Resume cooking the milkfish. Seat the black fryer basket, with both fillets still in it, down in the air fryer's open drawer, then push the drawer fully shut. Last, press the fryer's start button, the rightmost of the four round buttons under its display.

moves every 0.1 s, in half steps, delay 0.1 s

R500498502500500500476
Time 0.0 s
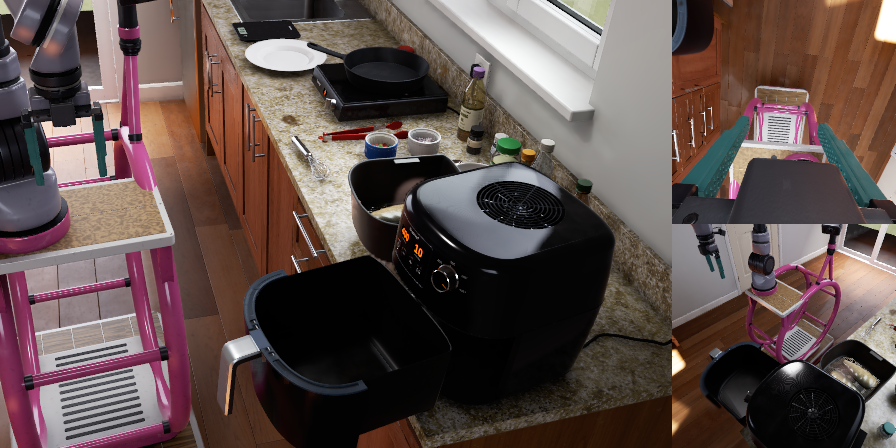C536 R407666503500600500406500465080e352585581

R509502511500496500500
R523506526498492500500
R545514545498486500500
R563522561498480500500
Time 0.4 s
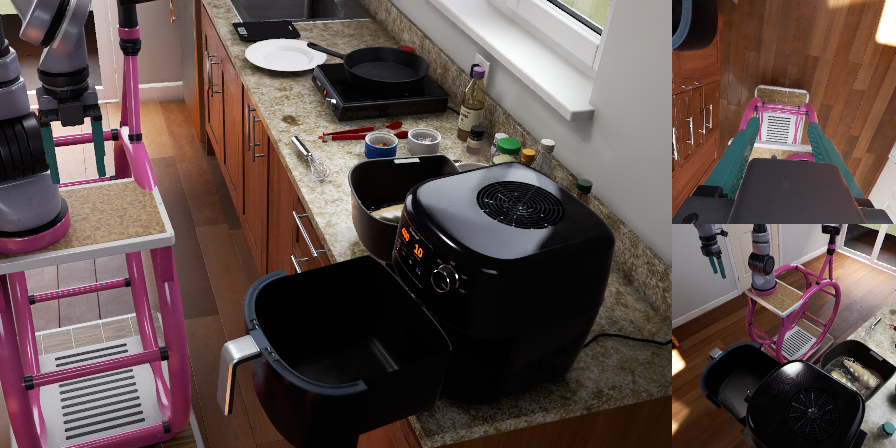C536 R412667507500600499408499460056e351585582

R575528572498474500500
R580528579496472498500
R582528581496472498500
R584528581498472498500
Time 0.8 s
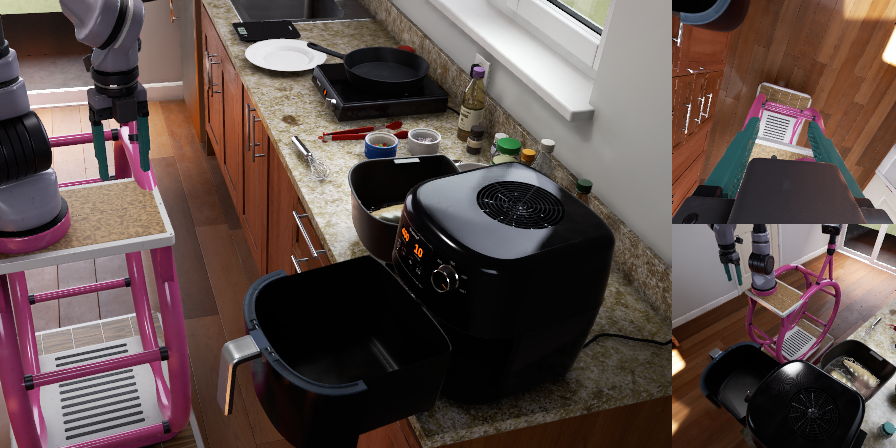C536 R426673520500600497416498445056e352585582

R582530579498472498500
R582530579498472498500
R582528581498472498500
R582528579498474498500
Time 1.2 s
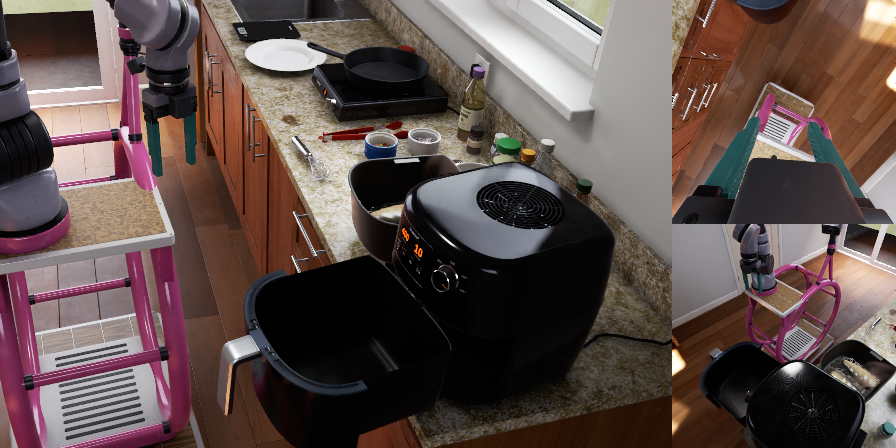C536 R445680538501600495431497428056e359585576

R582530579498474498500
R582530579496472498500
R584530579496472498500
R582528579498472498500
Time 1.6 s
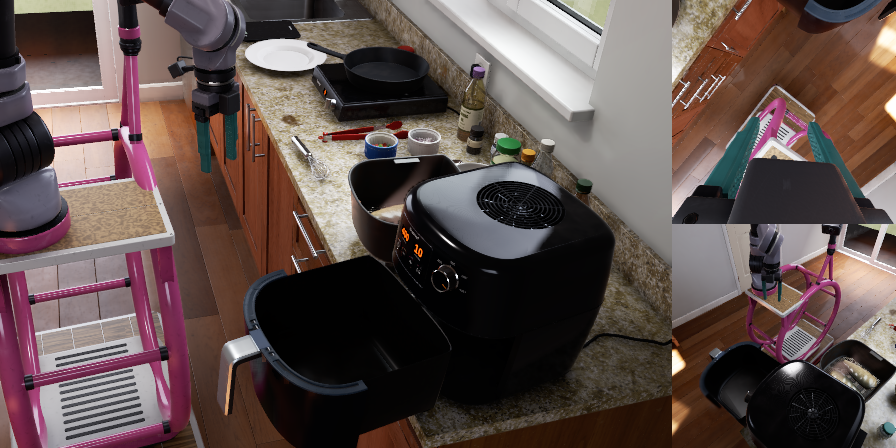C536 R460685552503600493444495417056e367586571

R582528579498472500500
R582528579498472500500
R582530581498472498500
R582530579498472498500
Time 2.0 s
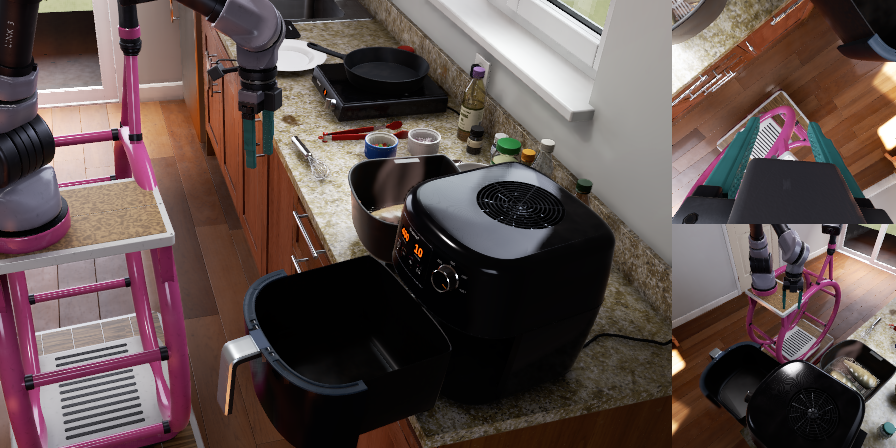C536 R477692568504600492461494408056e384589565

R582530579498472498500
R581530577498474498500
R582530579498474498500
R582530581496476498500
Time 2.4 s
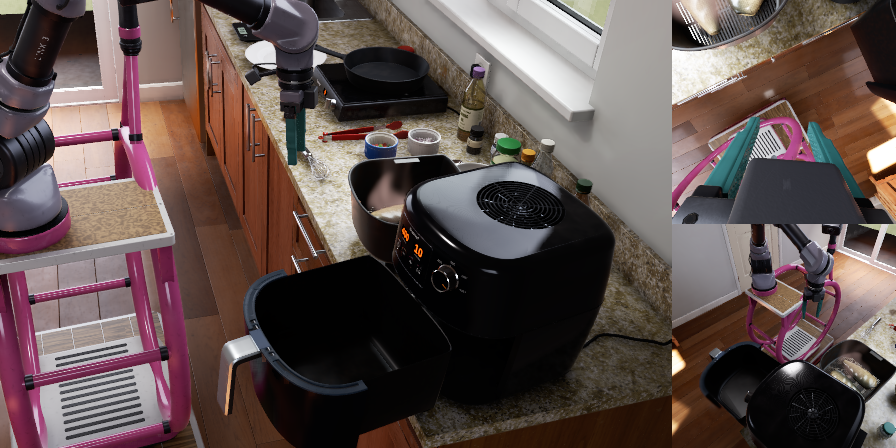C536 R494698584506599491480492402056e402597563

R580530579498478498500
R580530579498478498500
R579530577498478498500
R580530579498480498500
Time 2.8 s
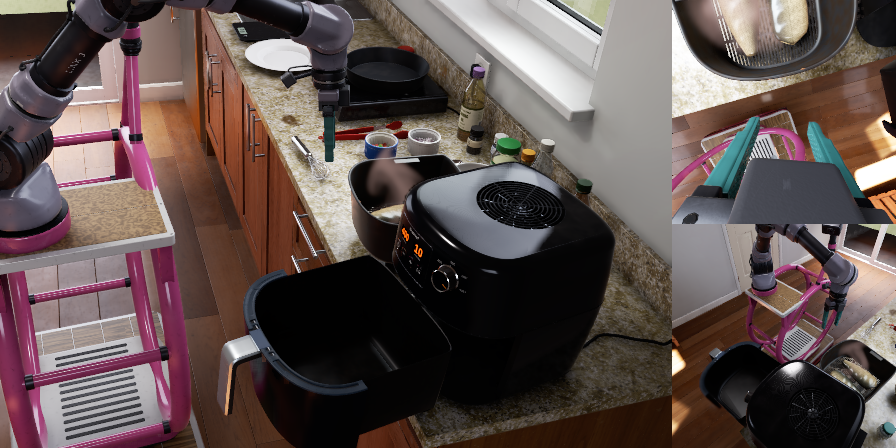C536 R511705601507599490496490401056e421608568

R582532579498482498500
R579532577498482498500
R580532579498482498500
R580530579500484498500
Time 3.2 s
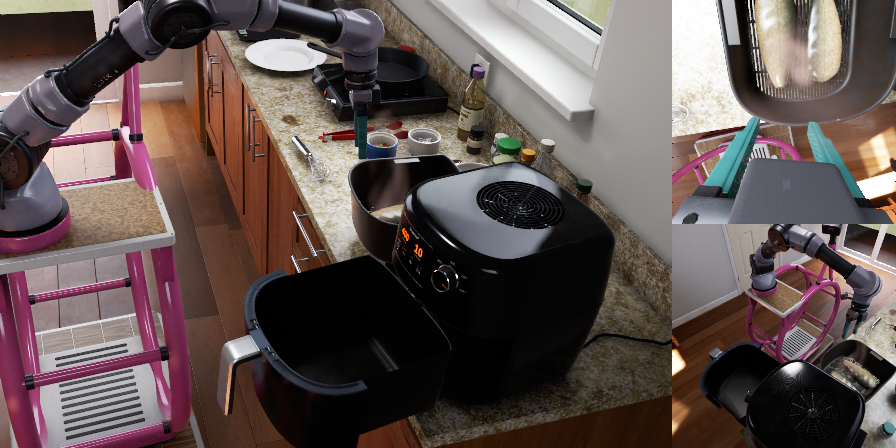C536 R528712616509599489509489401056e437623578

R577532578500484498500
R575530572498486498500
R559522560498488498500
R541514542500492496500
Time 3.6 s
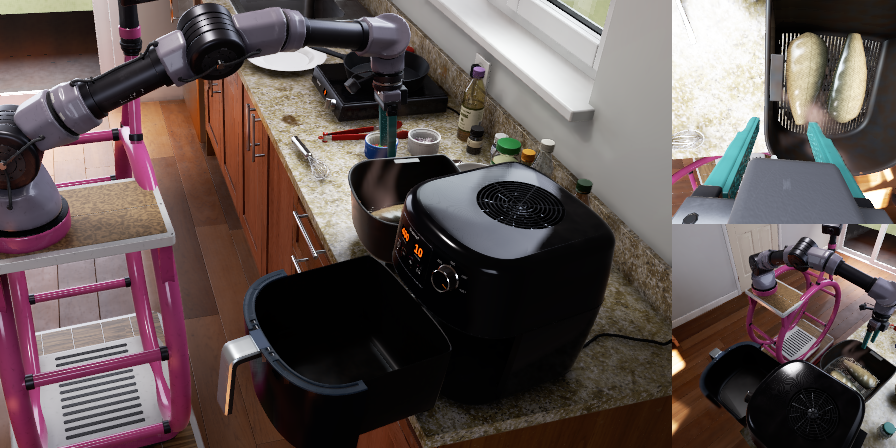C536 R544719632510599489519488403056e450644594

R525504521500494496500
R509500511
hold
hold
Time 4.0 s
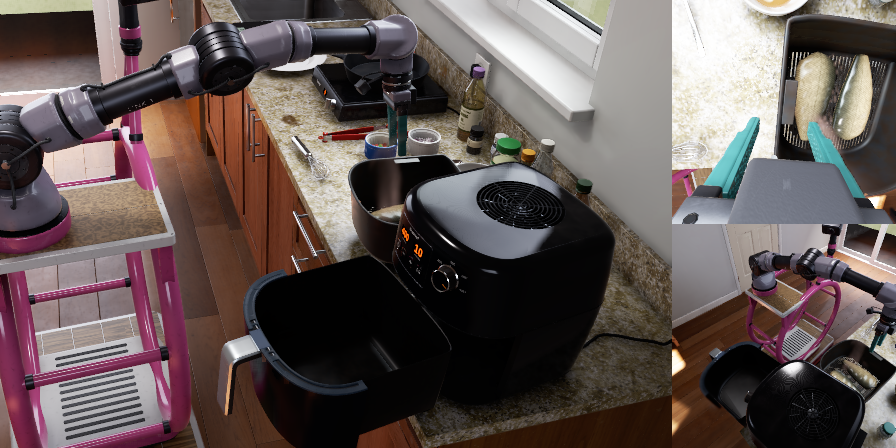C536 R549720636511599489523487404056e453656602

hold
hold
R496496500
hold
R496496500
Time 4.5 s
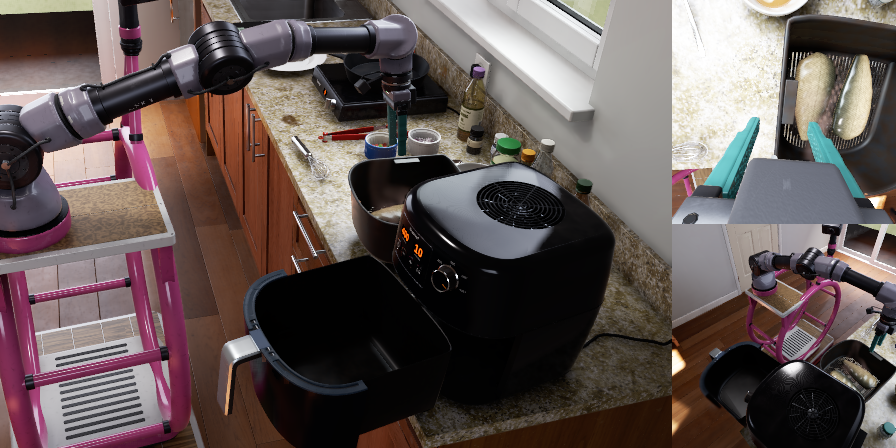C536 R549720636512599489523487403056e453655602

hold
R496496500
R496496500500500500490
R500508498
R506528495
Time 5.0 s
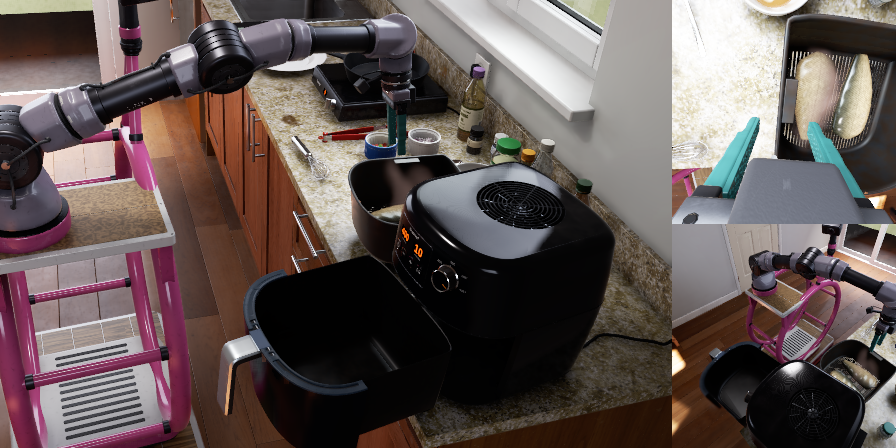C536 R548720636512599489523487403056e453655602

R509548495500502500500
R511560495
R511564493
R509556493
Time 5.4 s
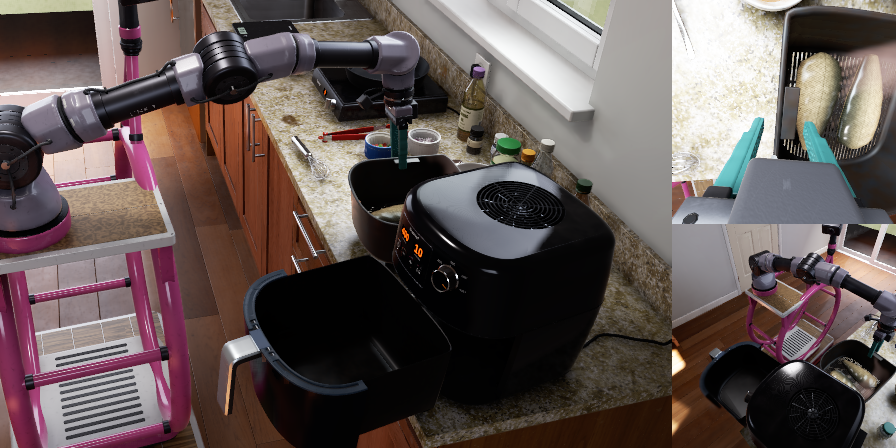C536 R551731635511599489522487403046e455660602

R506546495
R504536496
R502524496
hold
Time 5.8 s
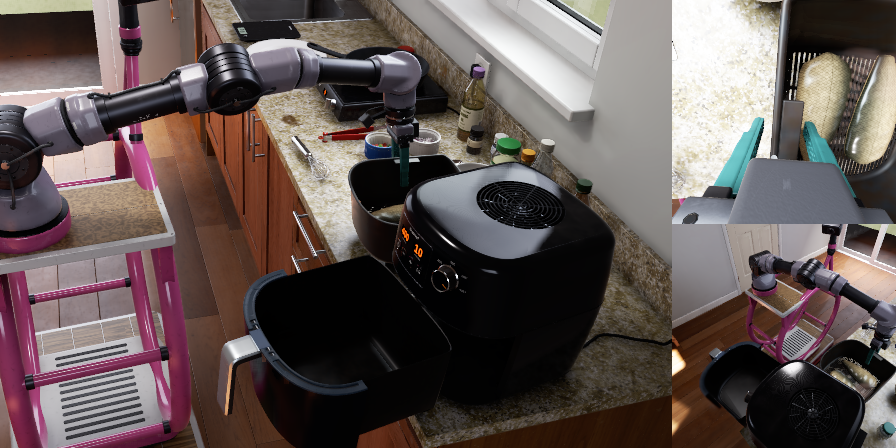C536 R552740634511599489522487403046e457666601

hold
R498496502500500500460
R498498502500500500460
R496498500500500500460
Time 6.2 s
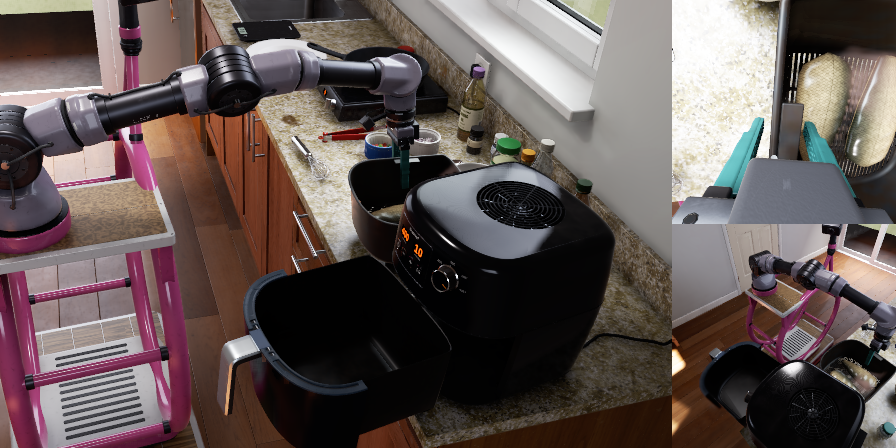C536 R553741634511599489522487403046e457667601

hold
R498496500
R498498502500500500478
hold
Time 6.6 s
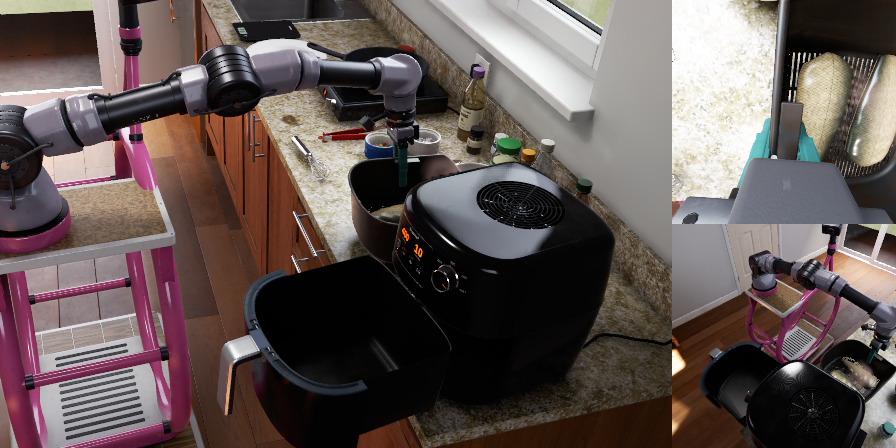C536 R553741634511599490522487403022e457667601

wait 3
R496484498
R494470499
R492448497
R491434495
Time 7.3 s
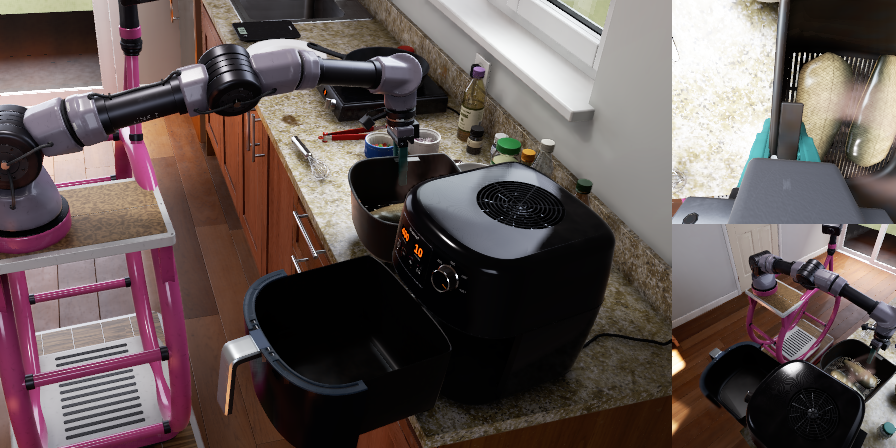C536 R552739634510599492522490403022e457666600

R492430497
R492430497
R494442497
R494458497
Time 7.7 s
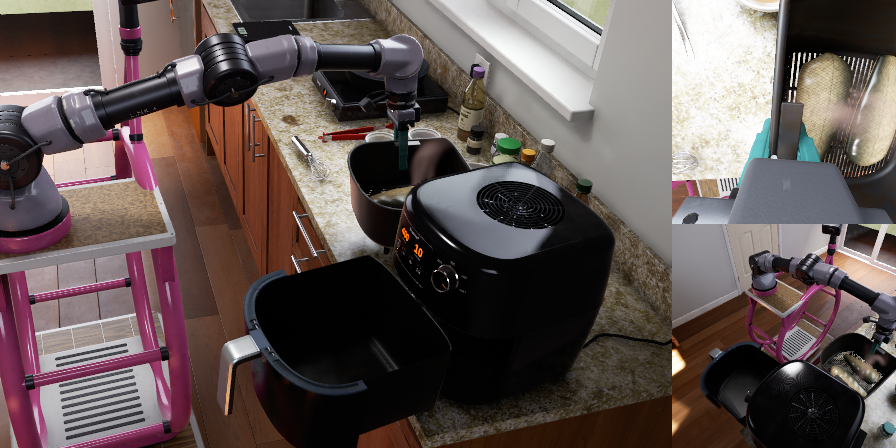C536 R551728633510599493522491403022e455660600

R496478498
R496486498
hold
R496492496490500497500
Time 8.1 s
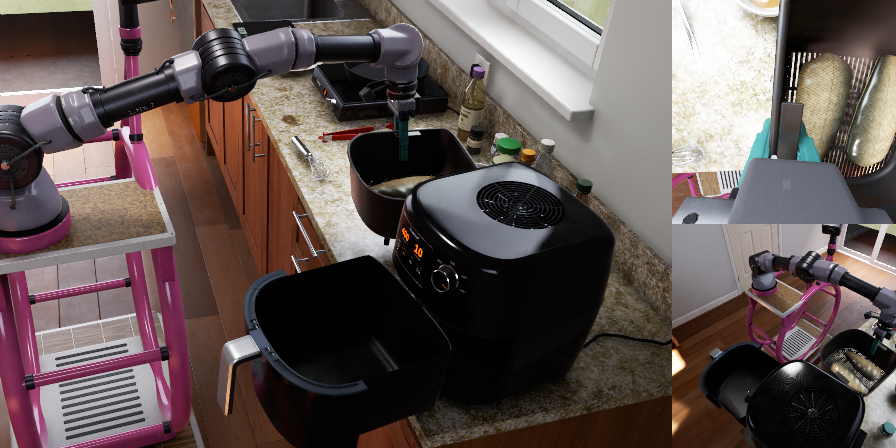C536 R551723633510599493522491403022e455658600

hold
R496492498490500497500
R496490496490500497500
R483484492490500497500e494470479
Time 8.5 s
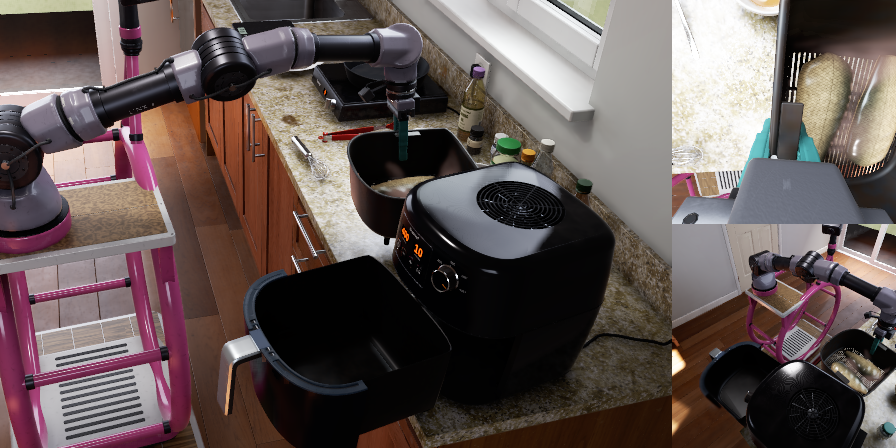C536 R551723633511599491522489403022e454658601

R468478482490498497500e485438457
R446468470e470406445
R428464468494496499500e455392445
R412456456494496499500e441384440
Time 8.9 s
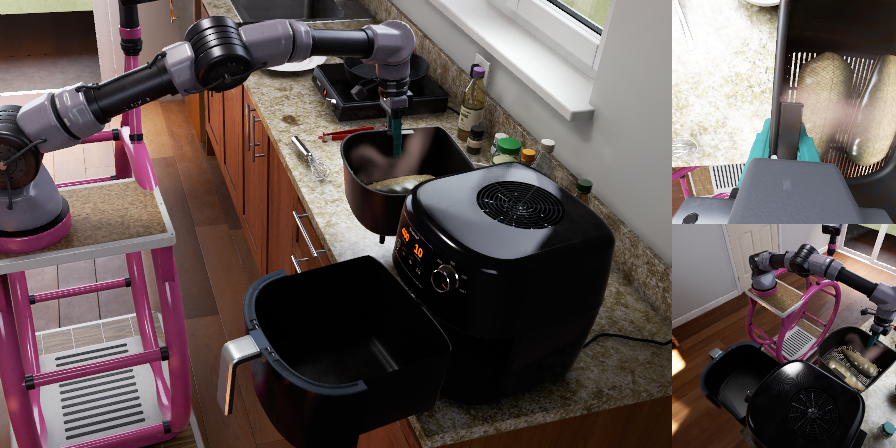C536 R545721630512599490523487404022e452647592

R402452451492494499500e431386443
R396450450490494501500e424394450
R398452449492494501500e421406457
R400450449492494499500e415410461
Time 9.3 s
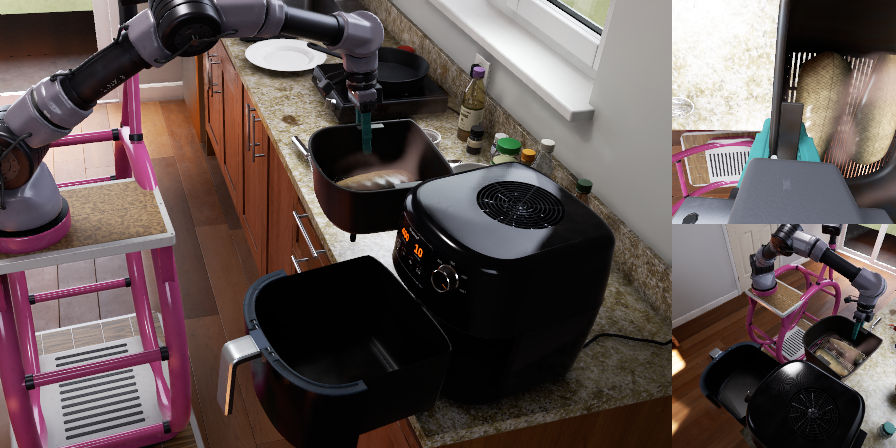C536 R524712620512599491527488405022e434620575

R400450451492494499500e412418466
R402450449492494501500e406424472
R403450445492494499500e401428479
R405448440492494499500e393432484
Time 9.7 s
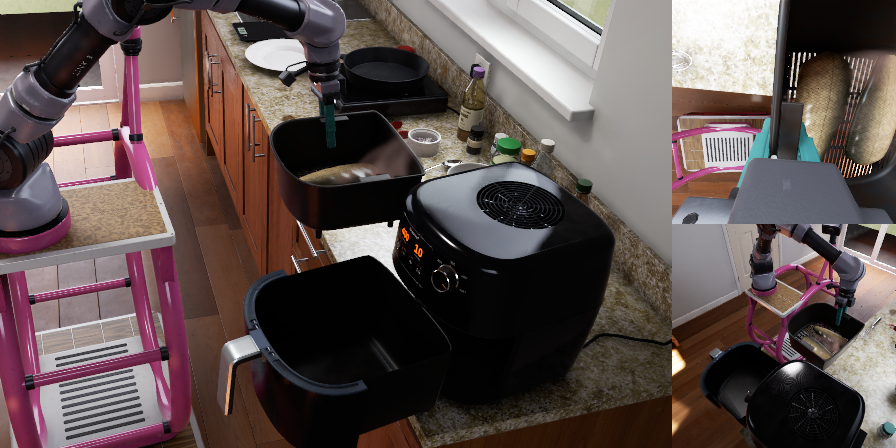C536 R506705611512599492531489406022e421608568

R410448432490494499500e392438488
R421452423490494499500e394446492
R432456413492494499500e397456498
R446460401494496499500e407464501
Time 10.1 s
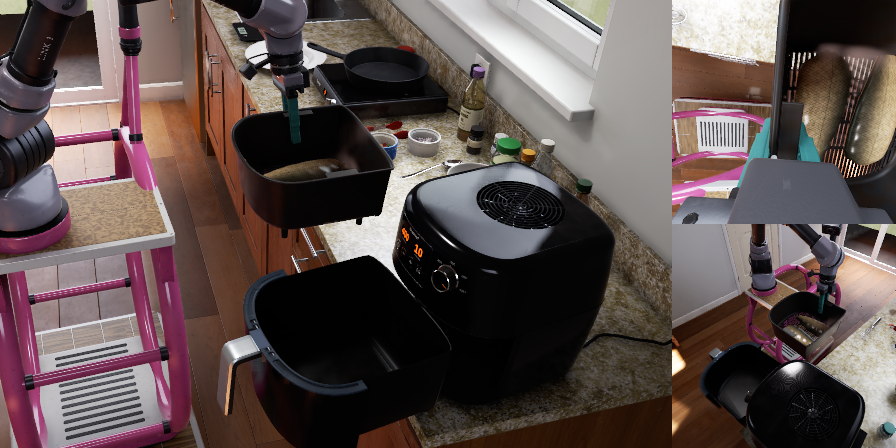C536 R486695596512599492536488408022e395593563

R462464394492496497500e422474503
R479470390492496497500e447484498
R495474386492496497500e469492491
R515480382492498497500e492500481
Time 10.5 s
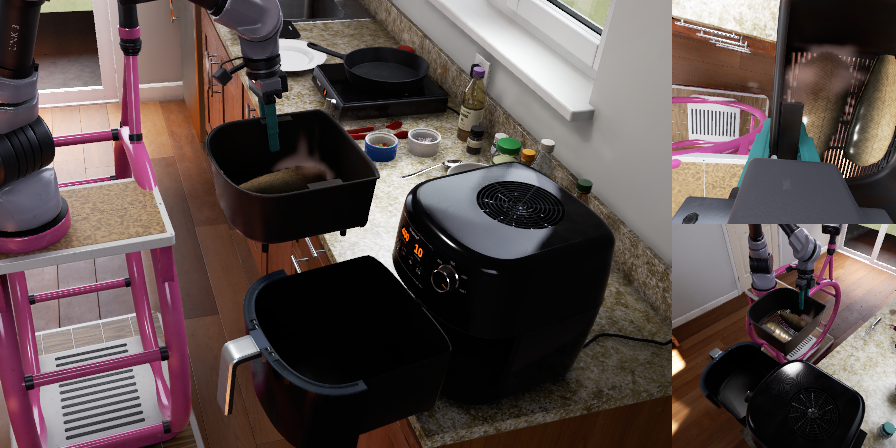C536 R480690577513599493539489409022e384590562

R525484386492498497500e509506475
R538488389e524512465
R544490390e532518460
R548492392491498495500e537522455
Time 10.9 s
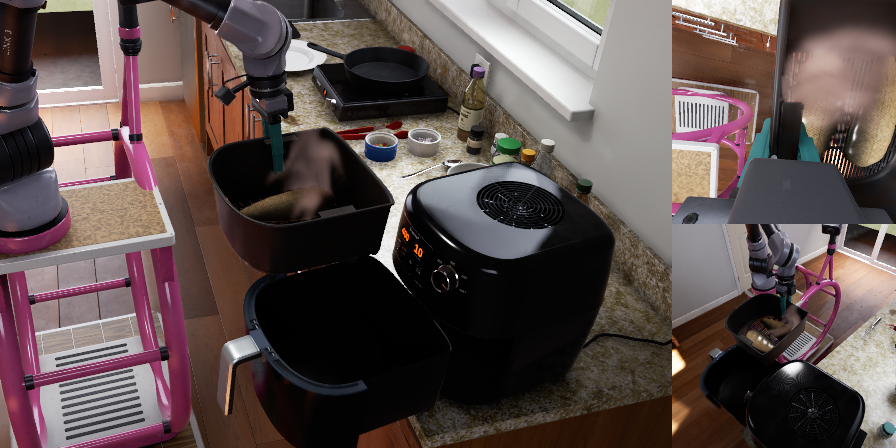C536 R484689553512599494541489410022e386591555

R548494394e539526455
R550494396e539528455
R549494400491500495500e541530457
R542494411e536528464
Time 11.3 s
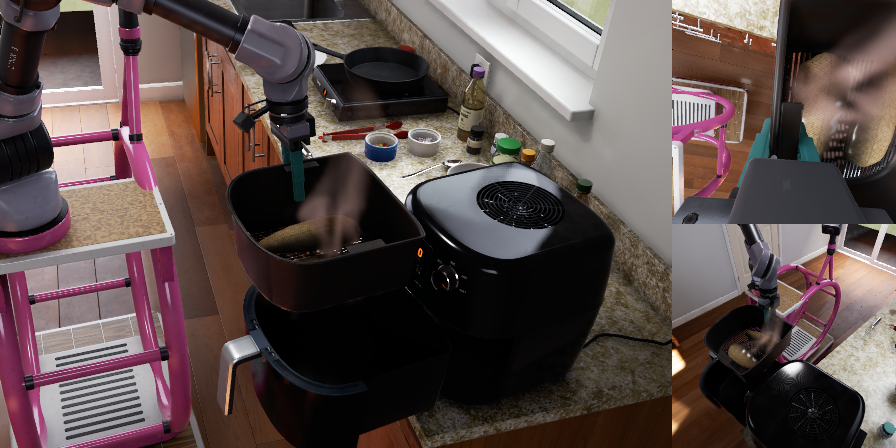C536 R494689531512599494542489410022e394598543

R534492424e529524473
R524490447491500495500e522516485
R516490464e513510494
R508490483e506502503
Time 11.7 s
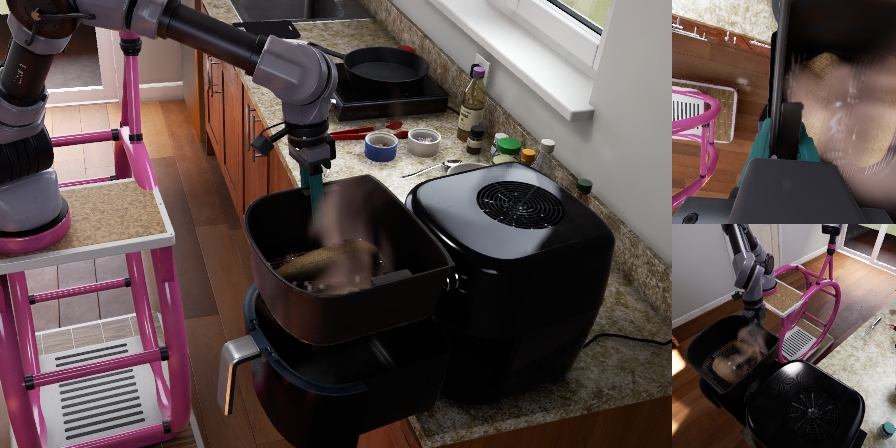C536 R502689515512599494543489410022e401604535

Re501498508
Re497494510
R498490502e497494510
Re497494510
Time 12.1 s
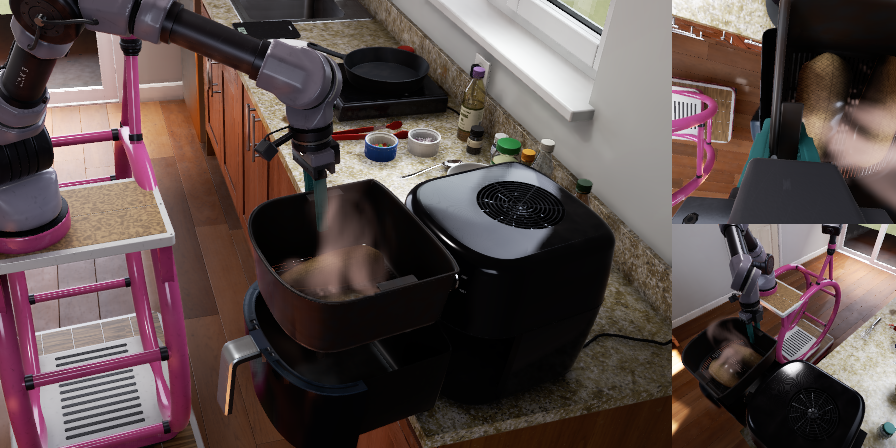C536 R503690513512599493543489410022e402605534

R498490500491498493500e497494510
Re497494510
Re499496510
Re503496510
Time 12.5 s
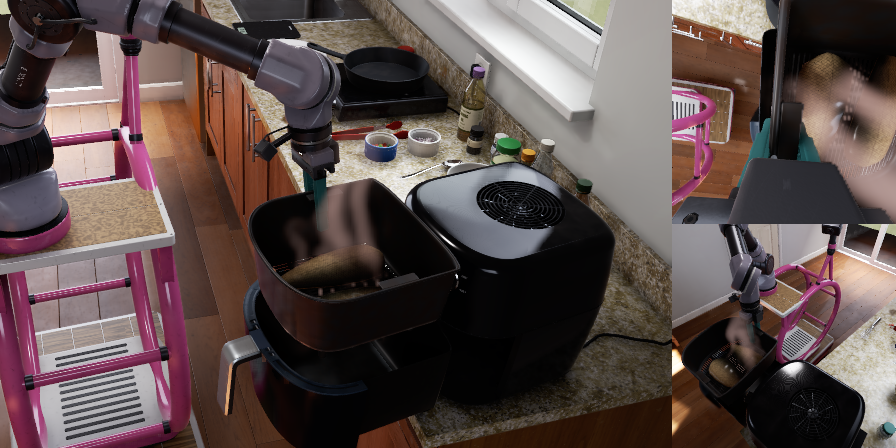C536 R503689513513599493544488411022e401605534

Re503496510
R498494500e501496510
R500506504493500493500e501498506
R503522508497500488500e500498502
R503538510498500486500e500502496
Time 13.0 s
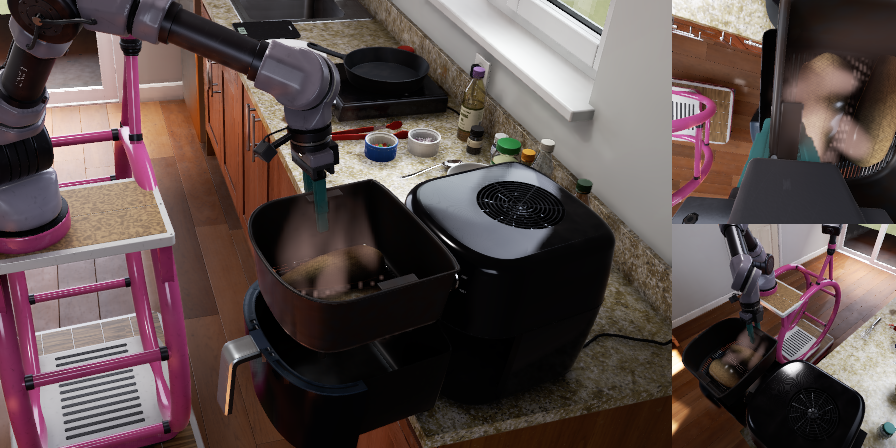C536 R503691513513599493543488411022e401605533

R501550510501500488500e503506492
R497554508503500492500e510512485
R494552505506500497500e514518480
R494542501504500500500e516520482
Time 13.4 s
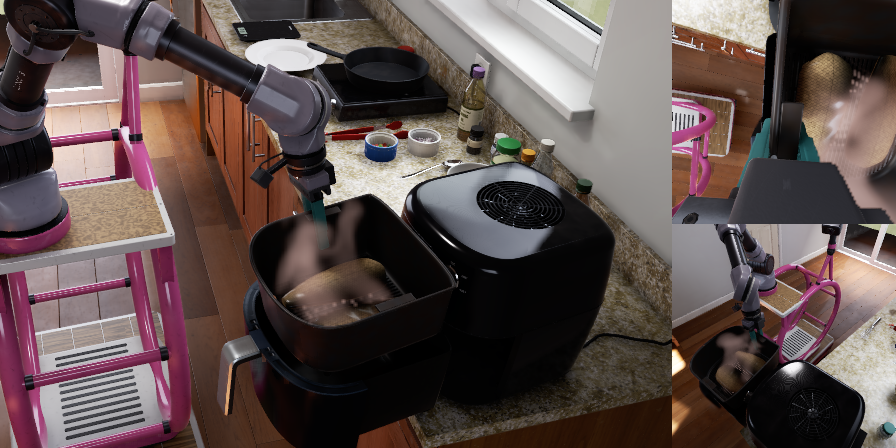C536 R504702515519598499543491410022e401606529

R496532500502502500500e517518486
R496522502502502502500e517514492
R494516505500500504500e520514496
R493512507501500506500e522514497
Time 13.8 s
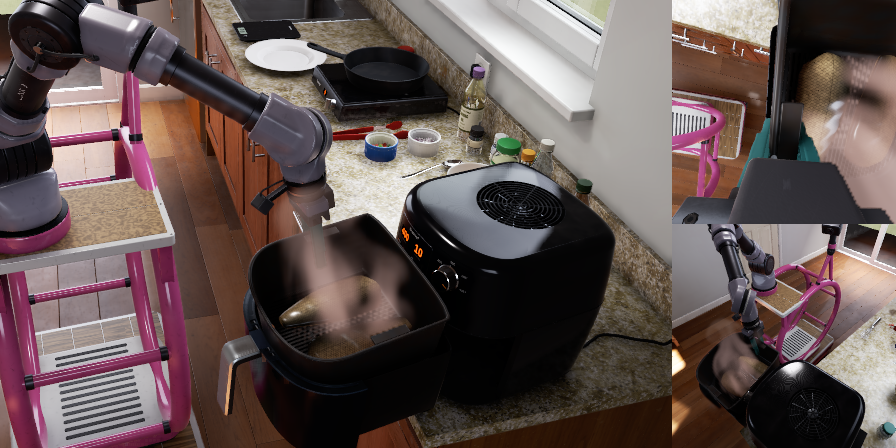C536 R503711516515599507544500410022e405612523

R491508509503500508500e522516497
R493502511507502509500e524520495
R492500517511502511500e525522493
R489502523516502514500e529528487
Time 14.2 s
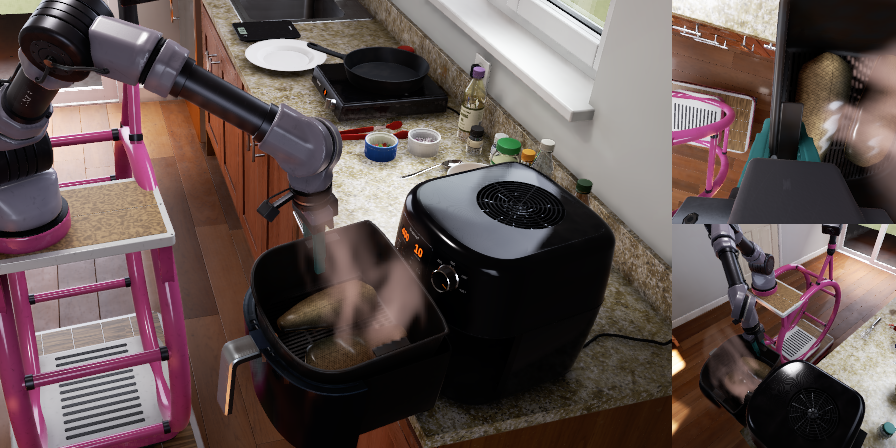C536 R503714517508599511545507411022e408616521

R489502527520502514500e528532485
R489500529520502514500e528532485
R491500527517500512500e527530489
R493510525511500509500e523526491
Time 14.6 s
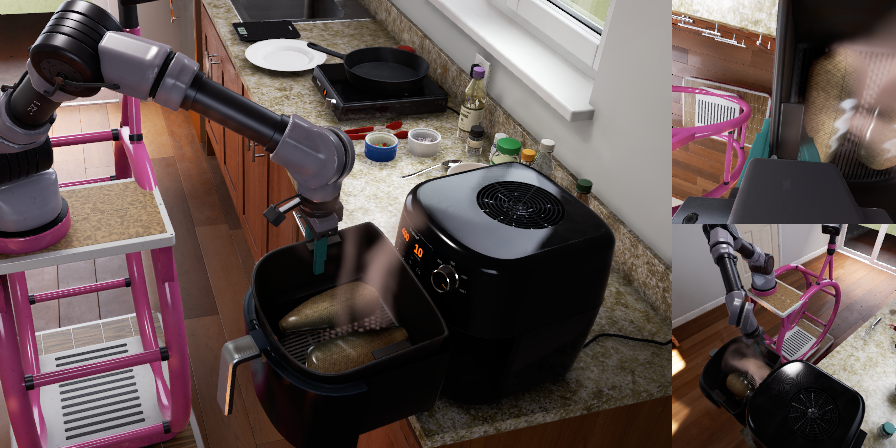C536 R502715520498597523543521412023e413621519

R494516519e519522494
R496524519e518518496
R496530517502502500500e516518496
R496534517e518520496
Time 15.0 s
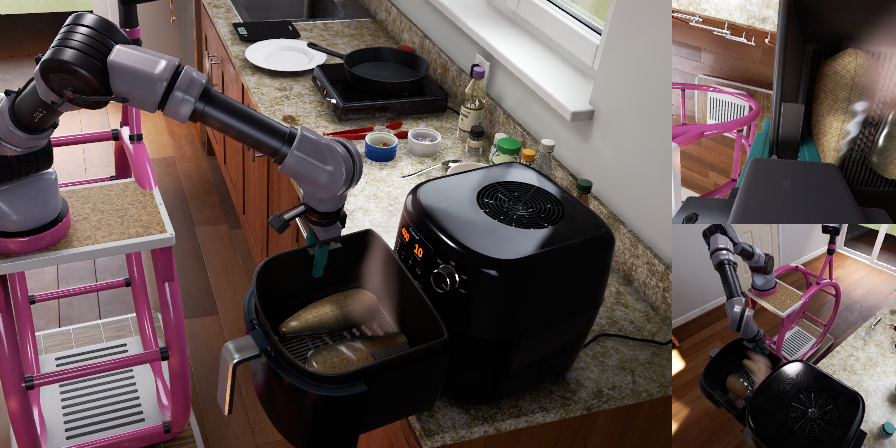C536 R502719521495597525543525413023e414623517

R496534515e517520494
R495528513e515518494
R495524511502502500504e513516494
R495514511e512514497
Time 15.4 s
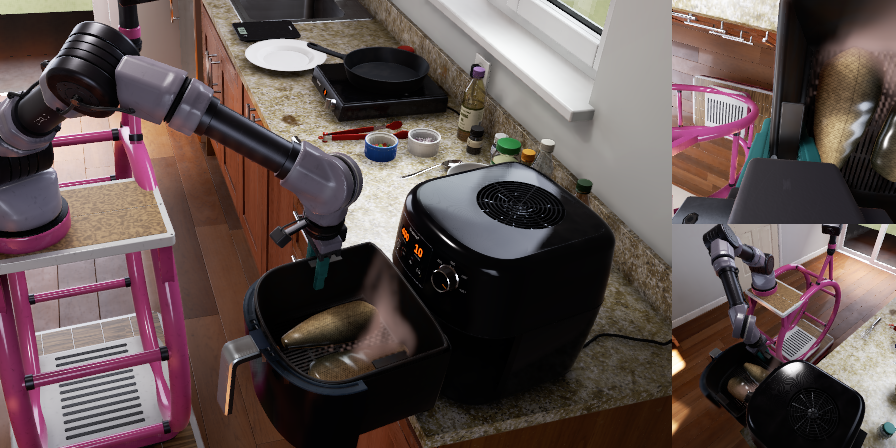C536 R503726521495597525542525413023e417626516

R495514509508500503510e510512497
R495512509
R496510504
hold
